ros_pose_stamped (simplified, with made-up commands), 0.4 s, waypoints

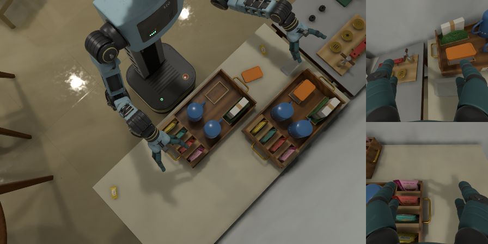R 517 -328 1003, 71 0 -71, 0 -100 0, 112, tips 18 -64 132, 19 65 131, -19 64 131, -19 -64 131. L 601 432 967, 84 19 -51, -1 -93 -37, 112, tips 19 66 131, 19 -66 131, -19 -67 131, -19 66 131. Base. Camera 569 -303 2021, -11 10 -99, 70 71 -1
right_pose: {position: {x: 0.5171, y: -0.3277, z: 1.0031}, orientation: {x: 0.924, y: 0.001, z: 0.383, w: 0.001}}
right_gripper: {position: 0.1117}
right_thumb: {thumb_x: 0.0185, thumb_y: -0.0641, thumb_z: 0.1316}
right_index: {index_x: 0.0186, index_y: 0.0646, index_z: 0.1312}
right_middle: {middle_x: -0.0186, middle_y: 0.0636, middle_z: 0.1313}
right_ring: {ring_x: -0.0186, ring_y: -0.0642, ring_z: 0.1313}
left_pose: {position: {x: 0.6010, y: 0.4320, z: 0.9672}, orientation: {x: -0.864, y: 0.093, z: -0.467, w: 0.163}}
left_gripper: {position: 0.1117}
left_thumb: {thumb_x: 0.0188, thumb_y: 0.0663, thumb_z: 0.1312}
left_index: {index_x: 0.0186, index_y: -0.0664, index_z: 0.1313}
left_middle: {middle_x: -0.0186, middle_y: -0.0665, middle_z: 0.1313}
left_ring: {ring_x: -0.0186, ring_y: 0.0658, ring_z: 0.1312}
base: {forward: 0.0000, left: 0.0000, turn_left: 0.000}

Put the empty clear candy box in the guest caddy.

right_thumb: {thumb_x: 0.0185, thumb_y: -0.0644, thumb_z: 0.1315}
right_index: {index_x: 0.0186, index_y: 0.0647, index_z: 0.1313}
right_middle: {middle_x: -0.0186, middle_y: 0.0637, middle_z: 0.1312}
right_ring: {ring_x: -0.0186, ring_y: -0.0635, ring_z: 0.1309}
left_pose: {position: {x: 0.5923, y: 0.4125, z: 0.8758}, orientation: {x: -0.932, y: 0.004, z: -0.361, w: -0.001}}
left_index: {index_x: 0.0186, index_y: -0.0664, index_z: 0.1314}
left_middle: {middle_x: -0.0186, middle_y: -0.0664, middle_z: 0.1314}
left_ring: {ring_x: -0.0186, ring_y: 0.0657, ring_z: 0.1313}
